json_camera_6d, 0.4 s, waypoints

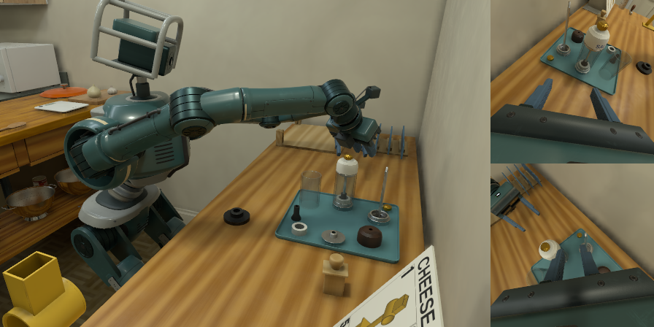R 300 -35 883, 53 49 69, 64 30 -71, 30. L 346 -37 1138, -9 85 -52, -99 -4 9, 73. Base. Camera 528, 0 -92 -39
{"right": {"position": [0.300, -0.035, 0.883], "rotation": [0.558, -0.815, 0.154, 0.639, 0.304, -0.707], "gripper": 0.030}, "left": {"position": [0.346, -0.037, 1.138], "rotation": [-0.055, -0.525, -0.849, -0.995, -0.045, 0.092], "gripper": 0.073}, "base": [0.000, 0.000, 0.000]}

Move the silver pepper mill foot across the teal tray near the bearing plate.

{"right": {"position": [0.367, -0.021, 0.899], "rotation": [0.558, -0.803, -0.208, 0.208, 0.378, -0.902], "gripper": 0.030}, "left": {"position": [0.346, -0.037, 1.138], "rotation": [-0.055, -0.525, -0.849, -0.995, -0.045, 0.092], "gripper": 0.073}, "base": [0.000, 0.000, 0.000]}
